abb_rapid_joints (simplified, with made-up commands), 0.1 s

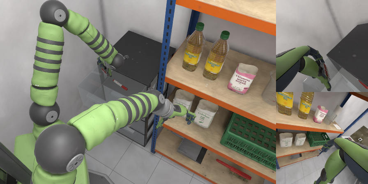R joints -60 36 -28 103 -42 32 67, 582 73 1092, 0 0 -100, 100 0 0, 118, tips 15 -28 141, 23 110 144, 6 110 144. L joints 36 18 7 128 95 -68 -28, 362 596 943, -8 18 -98, 41 -89 -20, 65, tips 16 0 146, 23 -80 144, 6 -81 144. Torso joints 501. Camera 317 -376 1956, 15 60 -79, 97 -24 0
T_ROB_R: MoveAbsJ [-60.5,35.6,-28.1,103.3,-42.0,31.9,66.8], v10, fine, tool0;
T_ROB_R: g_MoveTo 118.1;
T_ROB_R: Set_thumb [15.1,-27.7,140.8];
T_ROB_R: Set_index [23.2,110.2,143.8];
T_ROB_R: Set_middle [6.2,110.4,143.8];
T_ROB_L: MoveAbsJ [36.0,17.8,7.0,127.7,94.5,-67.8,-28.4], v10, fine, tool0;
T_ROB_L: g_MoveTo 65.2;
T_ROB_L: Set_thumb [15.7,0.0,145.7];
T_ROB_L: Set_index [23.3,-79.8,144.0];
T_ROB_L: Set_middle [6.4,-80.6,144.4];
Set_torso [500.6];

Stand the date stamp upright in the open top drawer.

T_ROB_L: MoveAbsJ [35.7,21.9,6.5,128.0,94.6,-68.6,-23.0], v200, fine, tool0;
T_ROB_L: g_MoveTo 50.1;
T_ROB_L: Set_thumb [15.9,-12.4,147.7];
T_ROB_L: Set_index [22.3,-67.9,142.0];
T_ROB_L: Set_middle [6.3,-73.6,142.9];
